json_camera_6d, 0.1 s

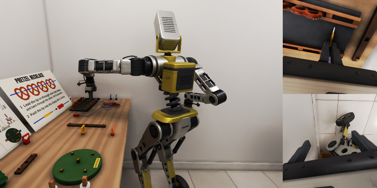R 378 214 1302, -2 96 28, 27 27 -92, 110. L -407 48 1255, -4 96 28, 4 -27 96, 7. Base. Camera 1208, 4 -96 -27
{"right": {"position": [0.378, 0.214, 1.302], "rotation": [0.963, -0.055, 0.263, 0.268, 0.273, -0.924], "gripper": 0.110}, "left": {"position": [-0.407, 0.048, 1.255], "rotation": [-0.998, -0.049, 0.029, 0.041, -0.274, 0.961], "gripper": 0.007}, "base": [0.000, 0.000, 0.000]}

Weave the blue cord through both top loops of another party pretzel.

{"right": {"position": [0.378, 0.214, 1.302], "rotation": [0.963, -0.055, 0.263, 0.268, 0.273, -0.924], "gripper": 0.110}, "left": {"position": [-0.407, 0.046, 1.254], "rotation": [-0.999, -0.041, 0.013, 0.024, -0.267, 0.963], "gripper": 0.000}, "base": [0.000, 0.000, 0.000]}
